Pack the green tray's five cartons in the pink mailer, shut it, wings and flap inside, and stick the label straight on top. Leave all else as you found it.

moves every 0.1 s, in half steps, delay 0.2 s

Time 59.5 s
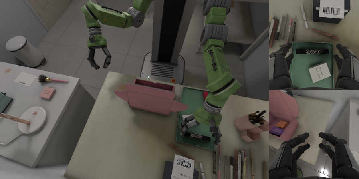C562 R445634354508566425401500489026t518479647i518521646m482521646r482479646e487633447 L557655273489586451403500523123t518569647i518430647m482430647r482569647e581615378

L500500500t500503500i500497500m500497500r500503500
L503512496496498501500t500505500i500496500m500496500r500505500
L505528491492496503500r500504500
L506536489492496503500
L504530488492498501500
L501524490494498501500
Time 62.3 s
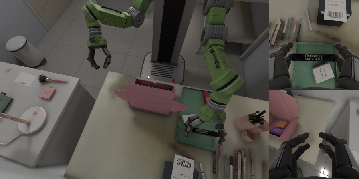C562 R445634354508566425401500489026t518479647i518521646m482521646r482479646e487633447 L562652273488583445402500521118t518567646i518433647m482430646r482568646e583618381

L538464580502502502500m500505501
L523472582502502502500m500506501
L508478580502504500500
L490482571m500506502r500494502
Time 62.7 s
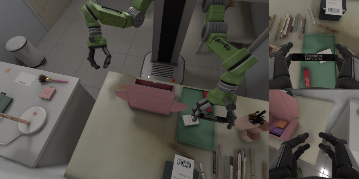C562 R445634354508566425401500489026t518479647i518521646m482521646r482479646e487633447 L570644288486582445403499523118t518567646i518433647m482430646r482568646e588622391

L473484565m500506502
L455488563m500507502
L440490559502502500500m500507502
L422492556m500508502r500493501
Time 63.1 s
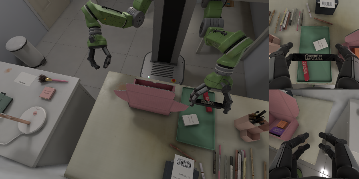C562 R445634354508566425401500489026t518479647i518521646m482521646r482479646e487633447 L567640303486583446403499524118t518567646i518433647m482431646r482568646e588625403

L408494552
L401498545500502500500m500508503
L398498541r500493502
L396500537m500509503
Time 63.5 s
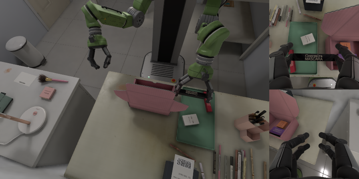C562 R445634354508566425401500489026t518479647i518521646m482521646r482479646e487633447 L550639314485583446403499525118t518567646i518433647m482431646r482568646e584625410

L395500532500500500500r500492502
L402502525500500498500m500509502
L414504521
L433506515m500509502r500491503
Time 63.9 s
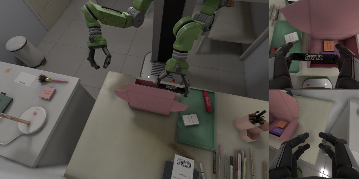C562 R445634354508566425401500489026t518479647i518521646m482521646r482479646e487633447 L528639321486583446403500525118t518567646i518433647m482432647r482569646e577624411

L454508512m500509502
L477504507r500490503
Lm500509502
Lr500489503
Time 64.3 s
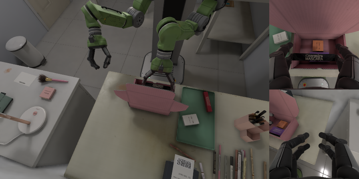C562 R444634354508566425401500489026t518479647i518521646m482521646r482479646e487633447 L515641324487583446403501525118t518567646i518433647m482432647r482569646e570622409

hold
Lm500510502
Lr500489502
hold
L504500501
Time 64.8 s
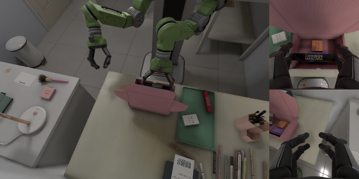C562 R445634354508566425401500489026t518479647i518521646m482521646r482479646e487633447 L514641324486583446403500525118t518567646i518433647m482432646r482568647e570622409

Lm500511502r500489502
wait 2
L485510506500498500500m500512502r500488502
L471524508
L475542507498498500500m500512503r500488503
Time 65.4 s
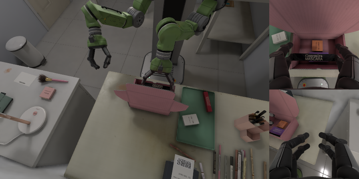C562 R445634354508566425401500489026t518479647i518521646m482521646r482479646e487633447 L515641324486583446403500525118t518567646i518433647m482432646r482568646e570622409

L489556505
L497564504
L502562502m500513503
L504546503
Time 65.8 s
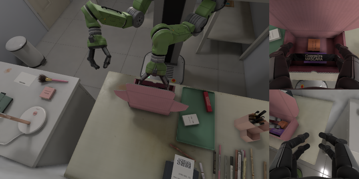C562 R444634354508566425401500489026t518479647i518521646m482521646r482479646e487633447 L510650325487583446403501524118t518567646i518433647m482432646r482568646e568624411

L502528502
L502510502
L502502502r500487503
Lm500514503
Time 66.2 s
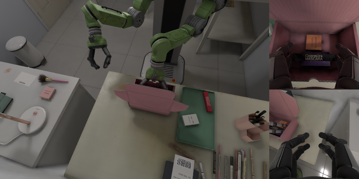C562 R445634354508566425401500489026t518479647i518521646m482521646r482479646e487633447 L510660325487583446403501524118t518567646i518433647m482432646r482568646e570628412

hold
Lt500503500i500497500m500511504r500490504
Lt500507500i500493500m500506505r500495505
L502496500m500504505r500496504
Lm500504504r500496503
L502496502m500503502r500497502
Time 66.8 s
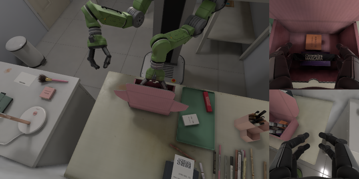C562 R445634354508566425401500489026t518479647i518521646m482521646r482479646e487633447 L510660325487583446403500524125t518571646i518429647m482432647r482569647e570628412

L502496502m500503501r500498501
L502496502m500502501r500498501
Lm500502500r500498500
L502494502m500501500r500499500
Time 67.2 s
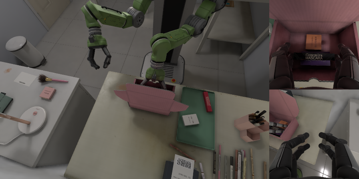C562 R445634354508566425401500489026t518479647i518521646m482521646r482479646e487633447 L510660325487583446403501524126t518574646i518426647m482430649r482571649e570628412

L502490502m500501499
L503482504m500500499r500500499
L504454513500502502500m500499499
L508424519498508502500r500501499
